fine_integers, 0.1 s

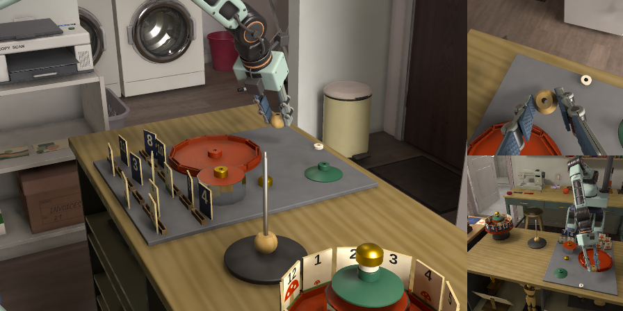R 754 96 88, 42 32 -85, 61 -80 0, 36. Base. Camera 119 -1088 582, 37 84 -40, 91 -42 -3
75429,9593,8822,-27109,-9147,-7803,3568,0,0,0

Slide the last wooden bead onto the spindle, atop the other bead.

72802,5223,10630,-27163,-8982,-7720,2604,-22,-1,0
